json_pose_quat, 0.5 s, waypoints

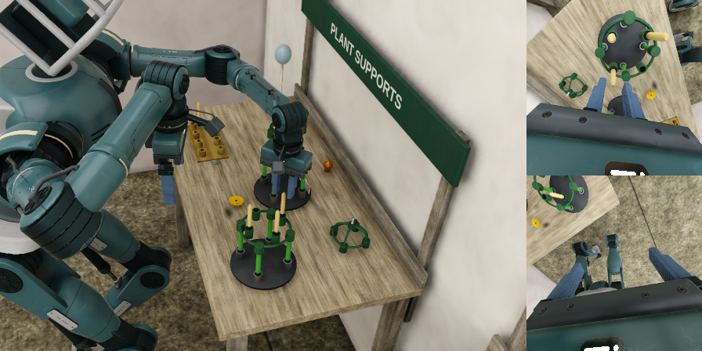R 300 -199 1061, 0 0 -100, 0 -100 0, 110. L 522 -2 873, 0 1 -100, -89 46 1, 28. Base. Camera 454 -1026 1740, 1 78 -63, 100 1 4
{"right": {"position": [0.300, -0.199, 1.061], "rotation": [0.001, -1.000, 0.000, -0.002], "gripper": 0.110}, "left": {"position": [0.522, -0.002, 0.873], "rotation": [0.000, 0.520, -0.854, -0.003], "gripper": 0.028}, "base": [0.000, 0.000, 0.000]}

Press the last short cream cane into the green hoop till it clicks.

{"right": {"position": [0.300, -0.198, 1.061]}, "left": {"position": [0.479, 0.094, 0.905]}}
